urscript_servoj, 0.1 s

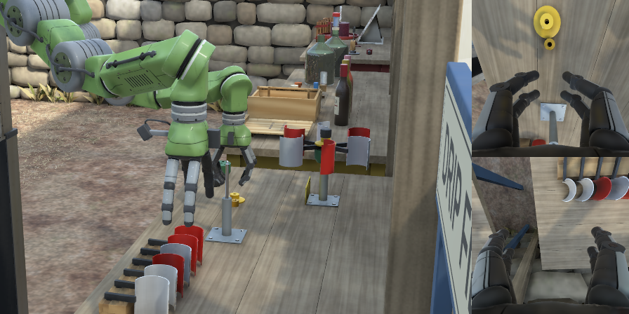R joints 33 69 -17 53 130 134 7, 598 -537 271, 0 0 -100, 0 100 0, 126, tips 18 -74 147, 18 74 147, -18 74 147, -18 -74 147. L joints -4 4 32 64 136 126 -38, 530 165 98, 0 -1 -100, 100 5 0, 36, tips 18 26 146, 18 -26 147, -18 -26 147, -18 26 146. Torso joints 823. Base. Camera 929 -1780 718, -19 94 -27, 98 20 1
servoj([0.5809, 1.2092, -0.2915, 0.9290, 2.2747, 2.3414, 0.1218]) # right
rq_move(0) # right
set_thumb([0.018, -0.074, 0.147]) # right
set_index([0.018, 0.074, 0.147]) # right
set_middle([-0.018, 0.074, 0.147]) # right
set_ring([-0.018, -0.074, 0.147]) # right
servoj([-0.0661, 0.0763, 0.5635, 1.1228, 2.3749, 2.1971, -0.6598]) # left
rq_move(183) # left
set_thumb([0.018, 0.026, 0.146]) # left
set_index([0.018, -0.026, 0.147]) # left
set_middle([-0.018, -0.026, 0.147]) # left
set_ring([-0.018, 0.026, 0.146]) # left
set_torso([0.823])
set_base([0.000, 0.000, 0.0000])

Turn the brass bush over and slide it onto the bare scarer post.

servoj([0.5809, 1.2095, -0.2916, 0.9283, 2.2750, 2.3403, 0.1222]) # right
servoj([-0.0064, 0.0865, 0.4927, 1.1150, 2.4320, 2.0853, -0.5829]) # left
rq_move(182) # left
set_thumb([0.018, 0.026, 0.147]) # left
set_base([0.000, 0.000, 0.0002])
